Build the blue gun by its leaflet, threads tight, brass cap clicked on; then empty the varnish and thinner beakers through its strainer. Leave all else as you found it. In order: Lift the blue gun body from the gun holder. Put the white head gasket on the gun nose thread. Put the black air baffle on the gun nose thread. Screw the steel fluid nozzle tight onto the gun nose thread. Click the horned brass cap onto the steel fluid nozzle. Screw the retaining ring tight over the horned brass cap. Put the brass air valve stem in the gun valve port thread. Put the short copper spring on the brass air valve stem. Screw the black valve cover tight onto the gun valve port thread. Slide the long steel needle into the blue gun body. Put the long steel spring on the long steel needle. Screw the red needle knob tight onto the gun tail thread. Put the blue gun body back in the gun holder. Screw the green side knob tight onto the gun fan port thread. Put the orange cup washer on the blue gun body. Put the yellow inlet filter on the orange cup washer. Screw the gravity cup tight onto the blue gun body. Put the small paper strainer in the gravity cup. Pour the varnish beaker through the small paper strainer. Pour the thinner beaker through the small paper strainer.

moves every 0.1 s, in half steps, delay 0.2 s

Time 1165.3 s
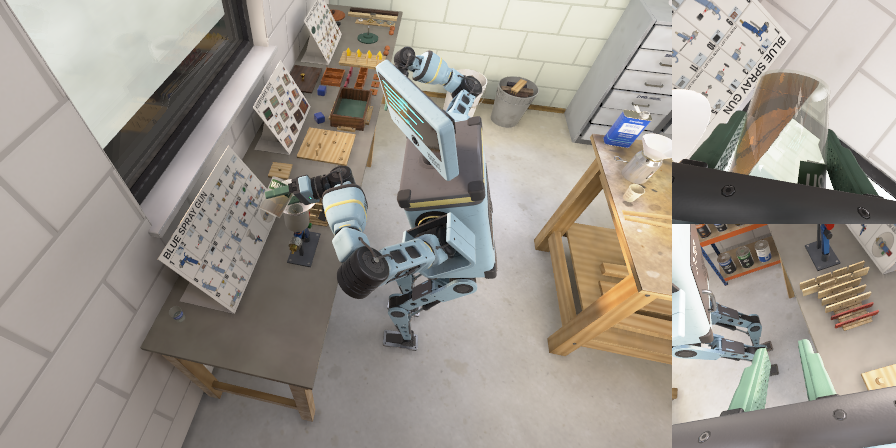C553 R558728573476567429405500531030e642722600 L454705431404527494478411461074e517685358

L500498500496500502500
hold
L502498499498500501500
L503498501499500503500
L501498502497500504500
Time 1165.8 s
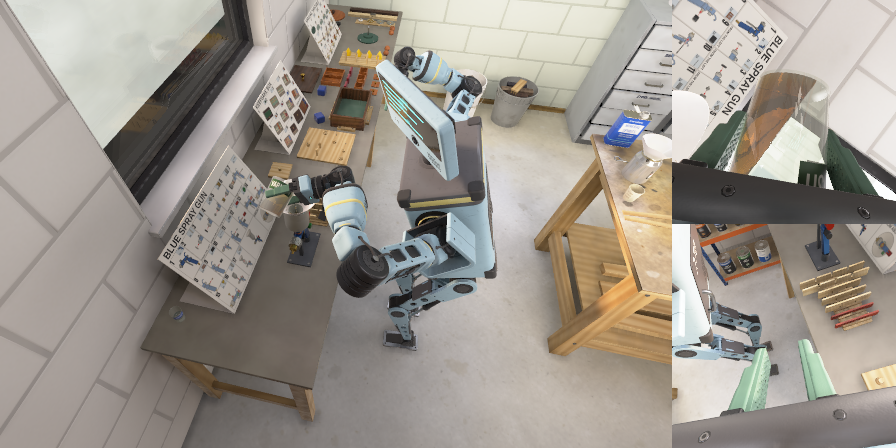C553 R558728573476567429405500531030e642722600 L454705431404526493478409463074e517685359

L500500500496500502500
L500498500
L500498500498500501500
L500498500496500502500
L500498500496500502500
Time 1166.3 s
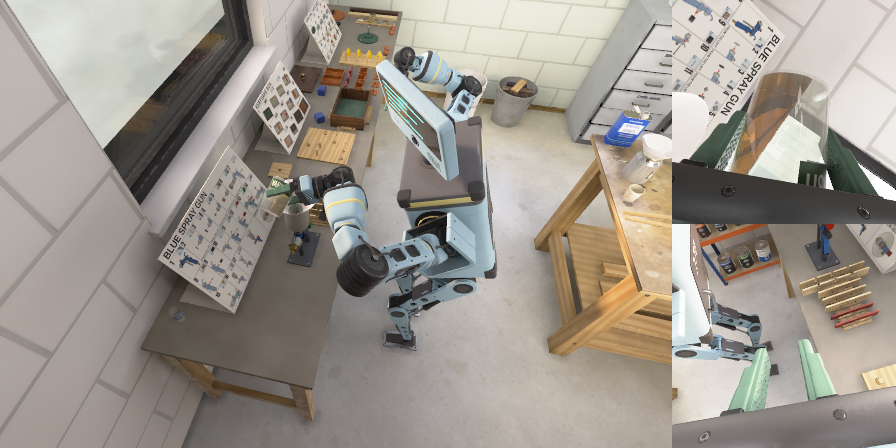C553 R558728573476567429405500531030e642722600 L455704432403524493480408465074e517685359

L501498502496500502500
hold
L500500500498500501500
L500500500496500502500
hold
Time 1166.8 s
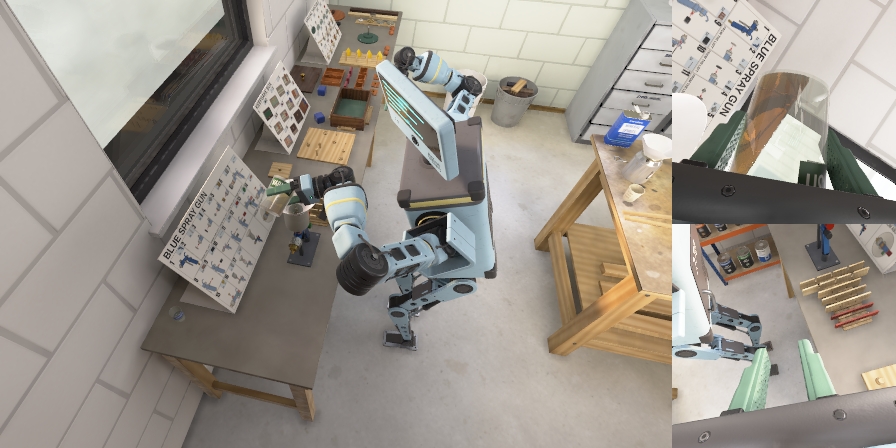C553 R558728573476567429405500531030e642722600 L455704432403522492481407468074e517684359

L501498502496500502500
hold
L502498499497500504500
L502498499
L500498500496498502500
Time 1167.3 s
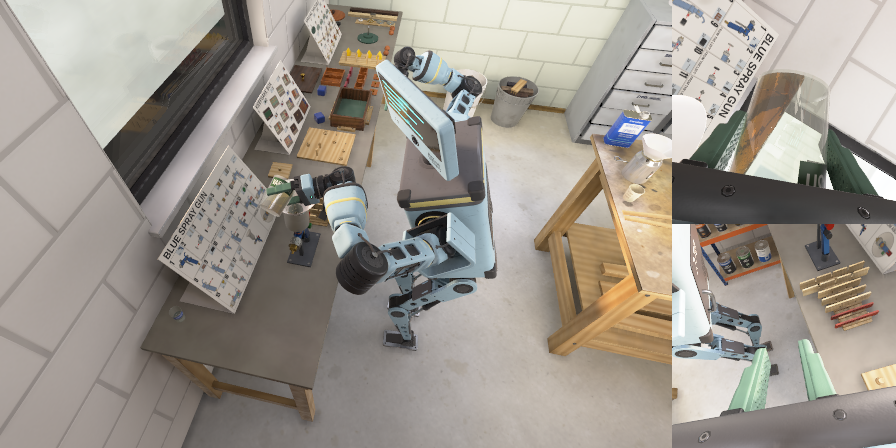C553 R558728573476567429405500531030e642722600 L455704432403521491483406470074e517684360

L501498502
L501498502496500502500
hold
L501498502496500502500
L501498502496500502500
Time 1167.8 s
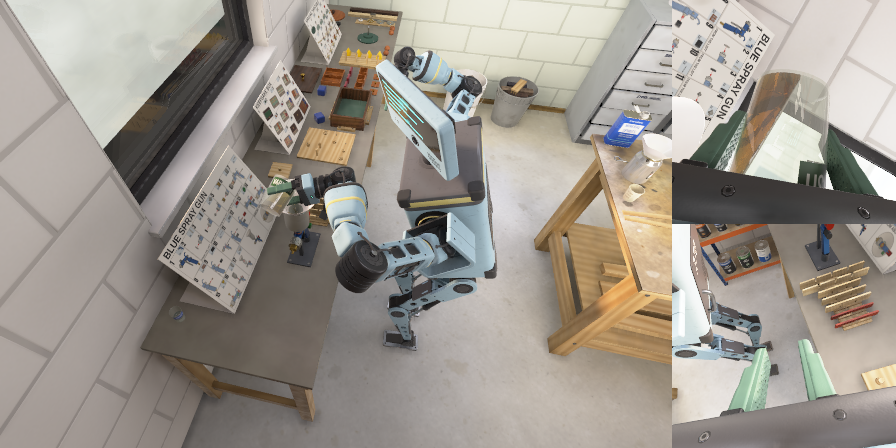C553 R558729573476567429405500531030e642722600 L455704432402518490485405473074e517683361

L501500502496500502500
L500500500496500502500
L500498500
L500498500496500502500
L503498501
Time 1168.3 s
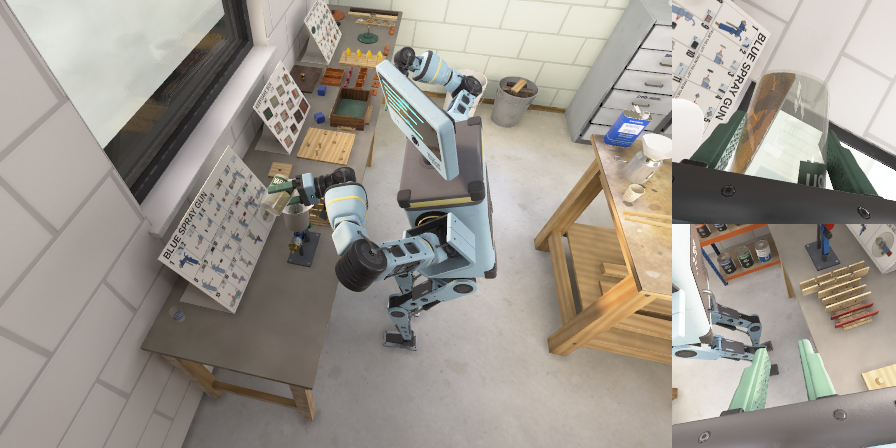C553 R558728573476567429405500531030e642722600 L455703432402517490486404476074e516683362

L503500501496500502500
L501498502496500502500
L500498500496500502500
L500498500497500504500
L501498502497500504500
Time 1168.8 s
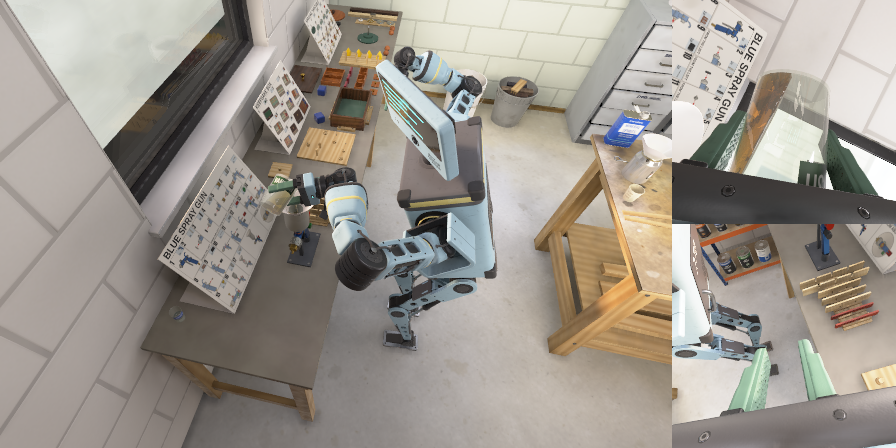C553 R558728573476567429405500531030e642722600 L455703433402515489488403479074e516682362

L501500502496500502500
L501498502496500502500
L501498502496500502500
L501498502496500502500
L501498502495500503500
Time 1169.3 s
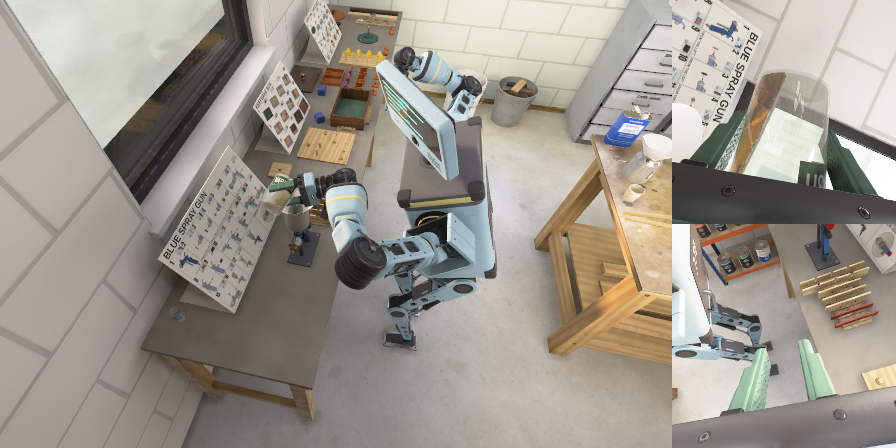C553 R558728573476567429405500531030e642722600 L455703433401512489490402482074e516682363

L501498502495500503500
L501498502496500502500
L500500500496500502500
L500500500495500503500
L501498502495500503500
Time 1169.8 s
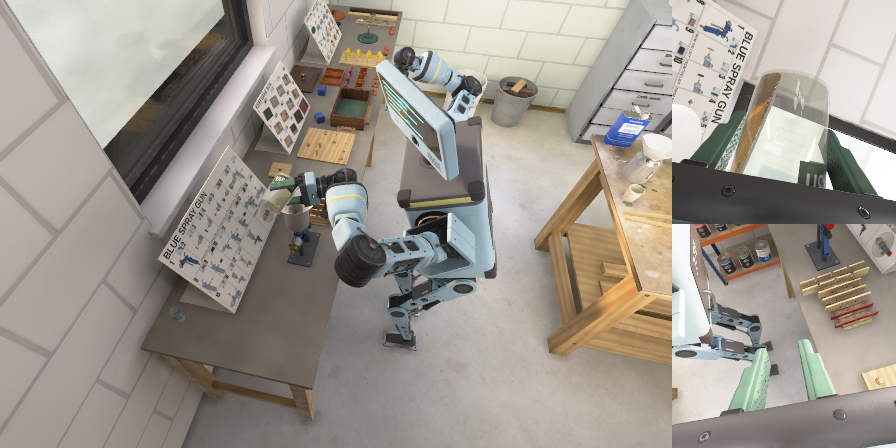C553 R558728573476567429405500531030e642722600 L456702433401510489492401486074e516682364

L501496502495500503500
L501498502495500503500
L501500502495500503500
L502498504495500503500
L502498504496500505500
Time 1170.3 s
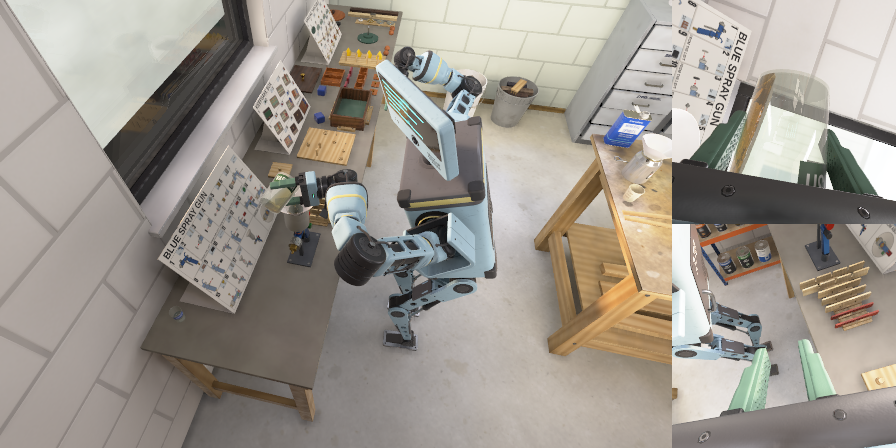C553 R558728573476567429405500531030e642722600 L456702434401507488495401491074e516681365

L502498504494500505500
L502498504491500505500
L504494503489500506500
L505492504484500508500
L504490507480500510500
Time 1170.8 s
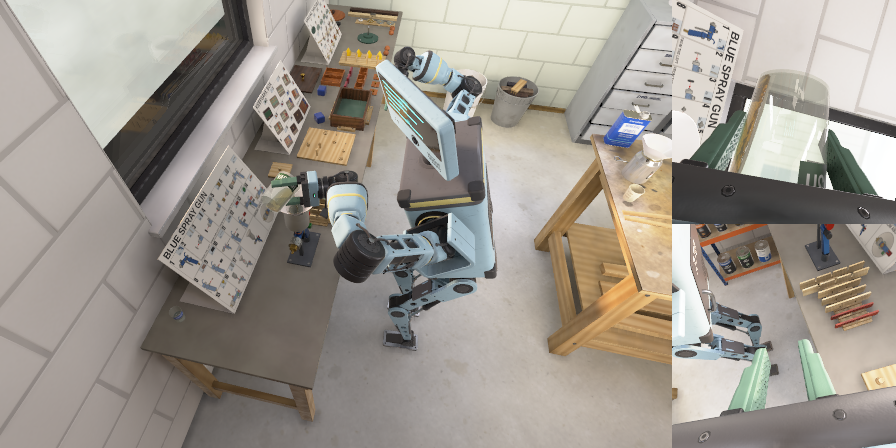C553 R558728573476567429405500531030e642722600 L456701435401501488499400498074e515680366

L504492507
L501496502496498502500
hold
hold
L500500500500500500504
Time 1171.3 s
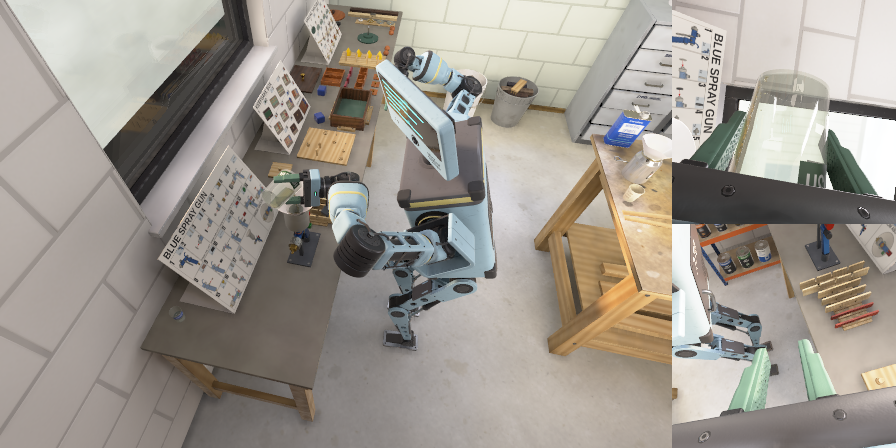C553 R558728573476567429405500531030e642722600 L457700436401495488504400507073e515678369

L502496504496500505500
L504490507485500510500
L506488511477500512500
L507486510475500513500
L507488510478500514500
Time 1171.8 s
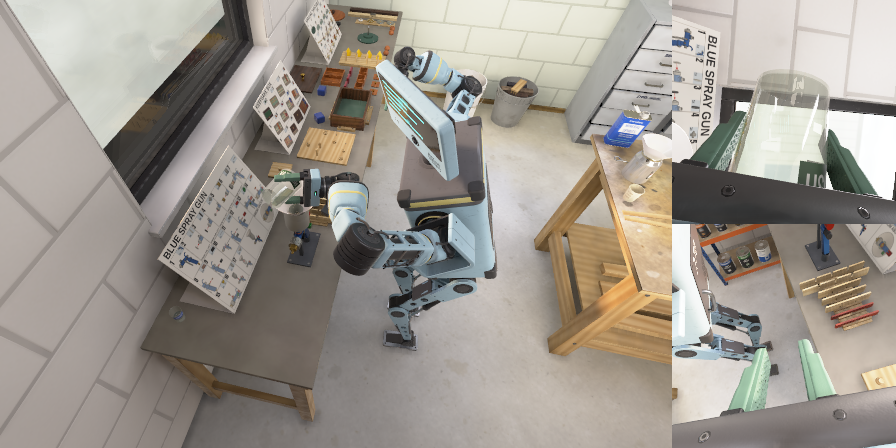C553 R558728573476567429405500531030e642722600 L458698437401488489510402517073e515676371

L506490511480500513500e506482520
L505492509480500510500
L505494509484500508500
L503496505491500505500
L501498502496500502500
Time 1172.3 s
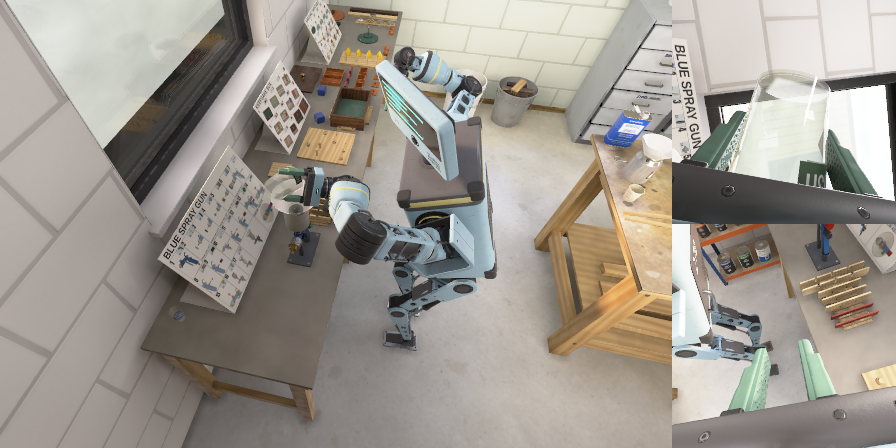C553 R558729573476567429405500531030e641722600 L459696439403476492520408534073e517673375

hold
hold
hold
hold
hold
